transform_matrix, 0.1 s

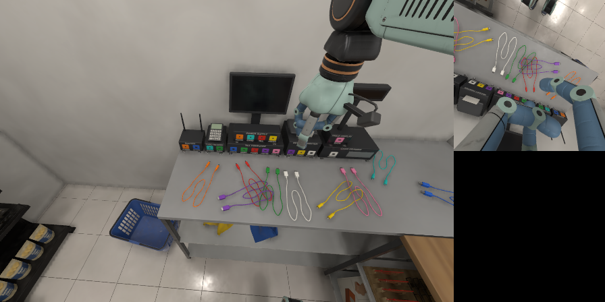R 385 84 452, 0 0 -100, 0 100 0, 36, tips 0 28 102, 21 12 147, -21 12 147. Base. Head 9 47. Camera 52 224 735, 67 11 -73, 16 -99 0
matrix: -1.000 0.000 0.000 0.385 0.000 1.000 -0.001 0.084 0.000 -0.001 -1.000 0.452; gripper: 0.036; thumb: 0.000 0.028 0.102; index: 0.021 0.012 0.147; middle: -0.021 0.012 0.147
base: 0.000 0.000 0.000
head: 0.160 0.820

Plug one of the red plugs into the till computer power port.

matrix: -1.000 0.000 0.001 0.384 0.000 1.000 0.000 0.083 -0.001 0.000 -1.000 0.453; index: 0.021 0.012 0.146; middle: -0.021 0.012 0.146
base: 0.028 0.029 0.035
